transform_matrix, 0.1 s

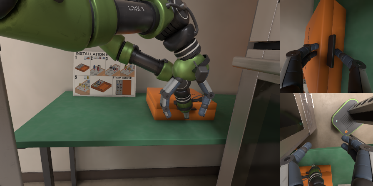R 286 -252 183, 0 0 -100, -76 65 0, 79, tips 0 -49 145, 12 48 146, -12 48 146. L 596 -104 78, 84 30 -45, -33 -39 -86, 41, tips 0 29 146, 12 -27 146, -12 -31 147. Base. Camera -96 -440 343, 70 66 -27, 69 -72 5
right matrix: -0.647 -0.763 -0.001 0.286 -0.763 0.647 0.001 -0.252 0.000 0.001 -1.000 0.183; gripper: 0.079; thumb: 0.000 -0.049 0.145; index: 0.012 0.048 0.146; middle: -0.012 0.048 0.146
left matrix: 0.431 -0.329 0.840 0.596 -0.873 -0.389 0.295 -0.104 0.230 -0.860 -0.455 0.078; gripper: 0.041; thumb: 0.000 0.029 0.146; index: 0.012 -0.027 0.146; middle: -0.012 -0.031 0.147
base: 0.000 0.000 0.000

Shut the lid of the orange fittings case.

right matrix: -0.647 -0.763 -0.001 0.286 -0.763 0.647 0.000 -0.252 0.001 0.001 -1.000 0.183; gripper: 0.080
left matrix: 0.433 -0.338 0.836 0.595 -0.871 -0.395 0.292 -0.103 0.231 -0.854 -0.465 0.076; gripper: 0.037; thumb: 0.000 0.031 0.146; index: 0.012 -0.031 0.147; middle: -0.012 -0.020 0.145
